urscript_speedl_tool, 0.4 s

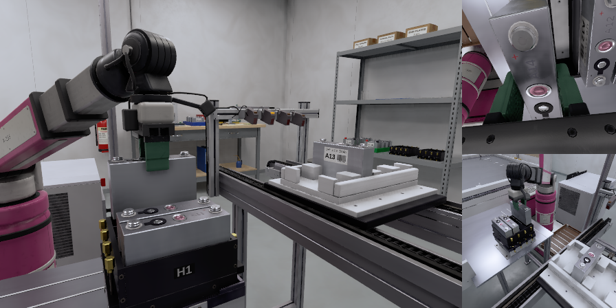R -139 94 485, 0 100 0, 47 0 -88, 40. Camera 1071, 0 16 99, 100 0 0

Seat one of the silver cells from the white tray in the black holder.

speedl(in_tool([0.001, 0.000, 0.051, 0.00, 0.00, 0.00]), a=5)
rq_move(174)
